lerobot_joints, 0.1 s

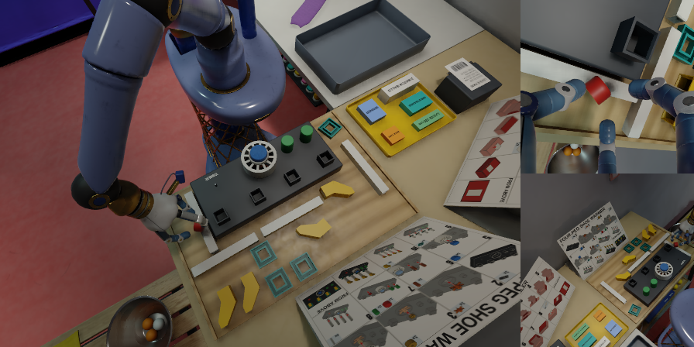R joints 31 41 -25 98 47 62 -74, 443 -283 88, 25 34 -91, 97 -14 21, 48, tips 0 -32 147, 28 16 146, -28 16 146. Torso joints 519. Base. Camera 670 -166 726, -37 14 -92, 48 87 -6
{"j1.pos": 30.8, "j2.pos": 40.7, "j3.pos": -24.9, "j4.pos": 97.5, "j5.pos": 46.8, "j6.pos": 62.0, "j7.pos": -74.4, "grip.pos": 34, "thumb_x.pos": 0.0, "thumb_y.pos": -32.3, "thumb_z.pos": 146.6, "index_x.pos": 27.6, "index_y.pos": 16.1, "index_z.pos": 146.2, "middle_x.pos": -27.6, "middle_y.pos": 16.0, "middle_z.pos": 146.5, "t1.pos": 519.4, "forward.pos": 0.0, "left.pos": 0.0, "turn_left.pos": 0.0}

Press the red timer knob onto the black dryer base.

{"j1.pos": 30.9, "j2.pos": 41.7, "j3.pos": -24.3, "j4.pos": 97.6, "j5.pos": 47.0, "j6.pos": 61.3, "j7.pos": -75.5, "grip.pos": 34, "thumb_x.pos": 0.0, "thumb_y.pos": -32.2, "thumb_z.pos": 145.8, "index_x.pos": 27.7, "index_y.pos": 16.2, "index_z.pos": 146.1, "middle_x.pos": -27.7, "middle_y.pos": 16.1, "middle_z.pos": 146.4, "t1.pos": 519.4, "forward.pos": 0.0, "left.pos": 0.0, "turn_left.pos": 0.0}
